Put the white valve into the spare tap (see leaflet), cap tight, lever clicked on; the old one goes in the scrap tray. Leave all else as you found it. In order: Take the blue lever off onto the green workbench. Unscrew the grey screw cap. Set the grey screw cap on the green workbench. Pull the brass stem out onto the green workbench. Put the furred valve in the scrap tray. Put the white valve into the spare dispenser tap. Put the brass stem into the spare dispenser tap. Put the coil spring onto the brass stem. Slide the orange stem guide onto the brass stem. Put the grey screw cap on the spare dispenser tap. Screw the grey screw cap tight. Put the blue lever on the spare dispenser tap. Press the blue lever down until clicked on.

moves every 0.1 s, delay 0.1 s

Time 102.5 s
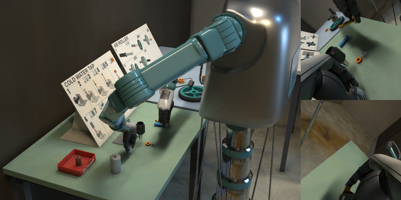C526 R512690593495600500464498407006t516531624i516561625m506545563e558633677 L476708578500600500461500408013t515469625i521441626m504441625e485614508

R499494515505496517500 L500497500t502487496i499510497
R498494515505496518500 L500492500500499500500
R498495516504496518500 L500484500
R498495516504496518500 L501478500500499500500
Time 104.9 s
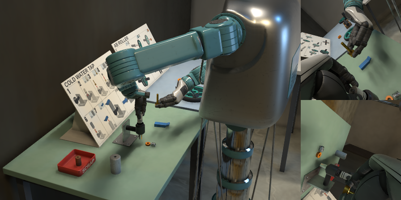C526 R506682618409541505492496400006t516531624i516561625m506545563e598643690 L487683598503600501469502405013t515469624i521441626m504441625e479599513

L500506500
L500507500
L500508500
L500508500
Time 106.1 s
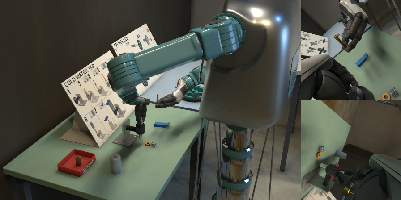C526 R506682618409541505492496400006t516531624i516561625m506545563e598643690 L487689598503600501469502405013t515469624i521441626m504441625e479603515

Li500499500m500499500
Lt500501500i500498500m500498500
L500498500t500501500i500497500m500497500
L500495500t500502500i500497500m500496500
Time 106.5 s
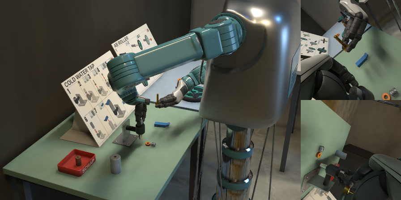C526 R506682618409541505492496400006t516531624i516561625m506545563e598643690 L487689598503600501469502405017t515471625i521439626m504440625e479603515

L500491500t500508499i500490499m500491500
L500489500i500490499m500490500
L500486500t500505500e499490496
L499483499t500500501i500498500m500498500e499488495
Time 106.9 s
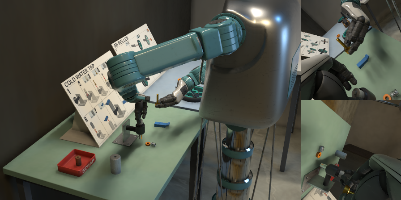C526 R506682618409541505492496400006t516531624i516561625m506545563e598643690 L487686598503600501469502405031t515477624i521431625m504432625e479602514

L497479492t500504500i500495500m500495500e501487490
R499500499 L493477484500501500500t500508500i500492500m500491500
R496499495501501500500 L487481471500502500500
R492497490 L482487461500502500500
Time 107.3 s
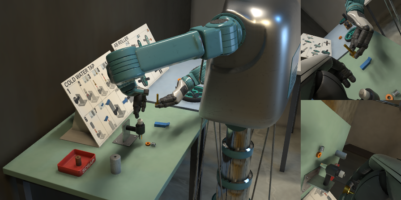C526 R505682618409541505492496400006t516531624i516561625m506545563e597643690 L485676593502600501468502405045t515483624i521423625m504423625e481595505

R487496484 L480494455500502500500
R483495480 L479500453499502501500
R478495474 L479506453499503501500
R475495470 L480511454e514499481
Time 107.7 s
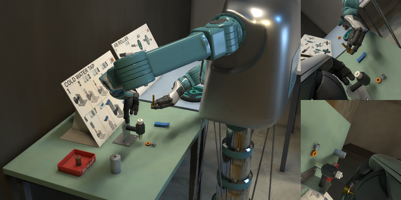C526 R499680611409541507491497400006t516531624i516561625m506545563e588645685 L476675574501600501465501406051t515486624i521420625m504420625e489595492

R475499470501500500500 L482515459499502501500
R479503474 L485518467499502501500
R486508483 L490520478499502501500
R492511490 L494519488499502501500
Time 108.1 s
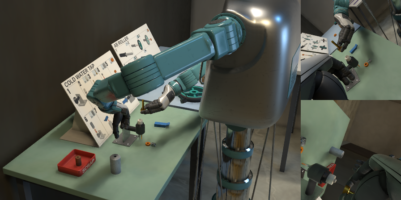C526 R490680600409541507491497400006t516531624i516561625m506545563e579646677 L469680559501600501463501407051t515486624i521420625m504420625e492596488

R496510496 L498514496
R499506499 L499508499
R500503500 L500504500
L500501500
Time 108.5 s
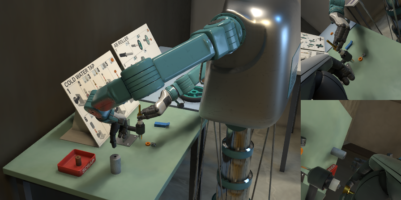C526 R487684598409541507491497400006t516531624i516561625m506545563e578648672 L468686556500600500461500408051t515486624i521420625m504420625e491598489

hold
Rt502523491i503480492
Rt502521492i503481493
R501501500t502518494i502484495
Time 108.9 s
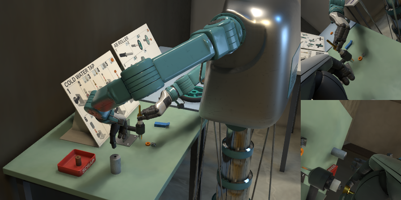C526 R487684598409541507491497400006t516531624i517561625m506545563e578648672 L468687556500600500461500408051t515486624i521420625m504420625e491598489

R501503500501500499500t501516495i500485495
R501504500t501513496i500485495
R500503500t501512496i501486495
R500504500i502487496
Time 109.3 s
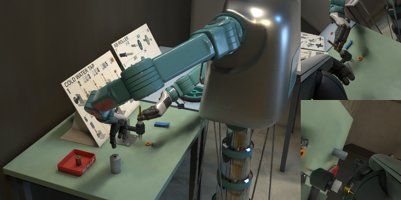C526 R488685598409542507491498400006t516532624i515562626m506545563e578648672 L467687556500600500461500408051t515486624i521420625m504420625e491598489

R500504500t501511497
R500504500i502488496
R500503500
Rt500511497
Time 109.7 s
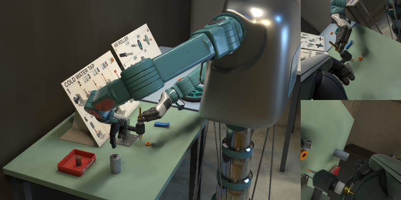C526 R488687598409542507491498400007t516531624i515562625m506545563e578649671 L468687556500600500461500408051t515486624i521420625m504420625e491598489

Ri502489497
hold
hold
Rt500506498i500494498
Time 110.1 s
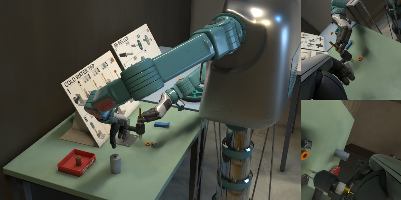C526 R488687598409542507491498400007t516531624i516562626m506545563e578649671 L468687556500600500461500408051t515486624i521420625m504420625e491598489

R501500500t501500500i500499500
Rt500499500i500501500
R501499500t500498500i500501500
R501499500t500498500i500502500
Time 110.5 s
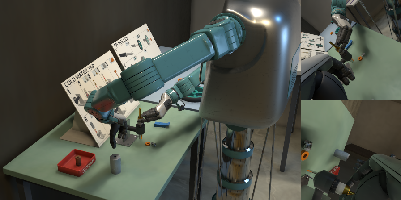C526 R488687598409542507491498400009t516530624i515563626m506545563e579649671 L468687556500600500461500408051t515486624i521420625m504420625e491598489

R502499500t500497500i500502500
R508497499t500493500i500507500m500499504
R513494499t500495500
R516493499m500499509
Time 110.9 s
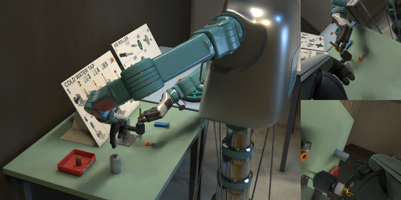C526 R490686597409542507491498400014t516526624i516566626m506544563e579649672 L467687556500600500461500408051t515486624i521420625m504420625e491598489

R515494499500501500500
R511500498500503497500m500500506
R506508497500504493500m500500502
R505515494499506490500m500500502
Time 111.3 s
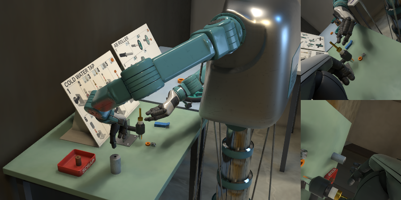C526 R495684597410543509489499401019t516523624i515571626m506543572e583650673 L468687556500600500461500408051t515486624i521420625m504420625e491598489

R506520493499507489500
R508526491498508488500e500507484
R510529491498508488500
R509527491498508488500
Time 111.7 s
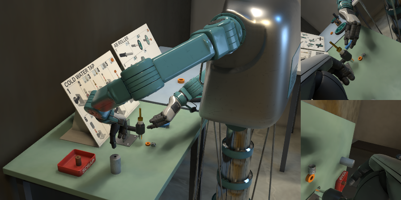C526 R499695594421559517478499402019t516523624i515571626m507543574e583653666 L468687556500600500461500408051t515486624i521420625m504420625e491598489

R507523493498508488500
R505517494498507490500
R503512496498505492500
R502506498498503495500
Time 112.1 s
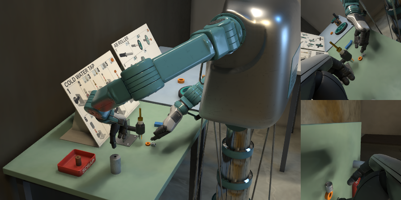C526 R502704591432570523468500405019t516523624i515571626m507543574e583655661 L468687556500600500461500408051t515486624i521420625m504420625e491598489

R501502500
hold
hold
R497503501
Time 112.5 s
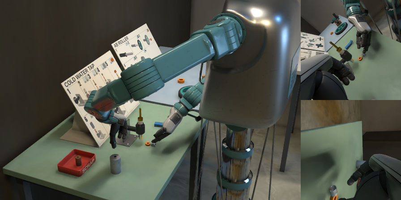C526 R503706591436573523466500406019t516523624i515571626m507543574e583655659 L468687556500600500461500408051t515486624i521420625m504420625e491598489

R495507502
R494510501500501500500
R495512501t500502500i500496499
R498513501t500504500i500494499
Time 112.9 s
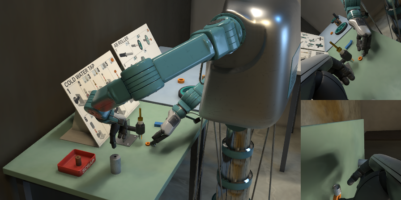C526 R501709591436573524465500406019t516523624i515571626m507543574e582655658 L467687556500600500461500408051t515486624i521420625m504420625e491598489

R500511501i500494500
R500508500t499504500
R500505500t500503500i500496500
R500503499t499503500i500495500
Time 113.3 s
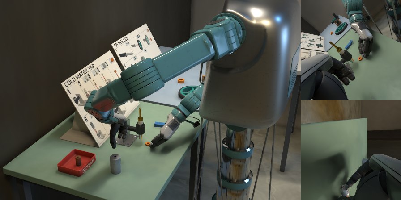C526 R500714592436573524465500406010t515528624i516564626m507543574e583656656 L468687556500600500461500408051t515486624i521420625m504420625e491598489

Rt500504500i500495500
Rt500504500i500495500
Rt500504500i501494500
Rt501500500i500498499
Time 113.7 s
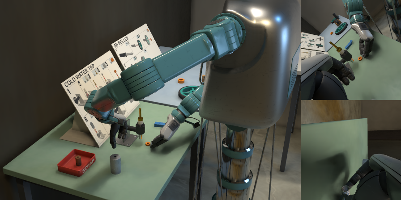C526 R500714592436573524465500406006t515531624i515560626m507543574e583656656 L468687556500600500461500408051t515486624i521420625m504420625e491598489

Rt500504499i501494498m500500499
Rt501508497i502491496m500500497
Rt501511497i502490497
R500500500t501507498i501494498m500500497
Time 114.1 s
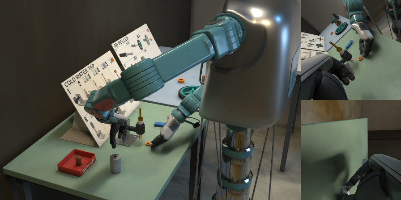C526 R500714592436573524465500406004t515531624i516558625m507543572e583656656 L468687556500600500461500408051t515486624i521420625m504420625e491598489

R500496500t500505499i500495499m500500497
R500492500t500504499i500496499m500500497
R500487500i500497499m500500497
R500483500500500499500m500500497
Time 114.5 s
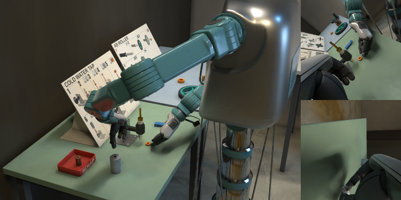C526 R501711592436573524465500406005t515531624i516558625m507544568e582655657 L468687556500600500461500408051t515486624i521420625m504420625e491598489

R499482500499502495500
R497484500497505491500
R497483500495507488500
R497480500494508485500
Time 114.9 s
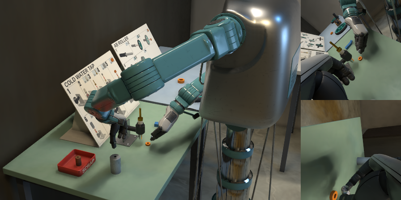C526 R500705592444579524461500408005t515531624i516559625m507544566e579654659 L468687556500600500461500408051t515486624i521420625m504420625e491598489

R497478500493508484500
R496478500492508485500
R496479501492508485500e484491502
R496479502492508485500
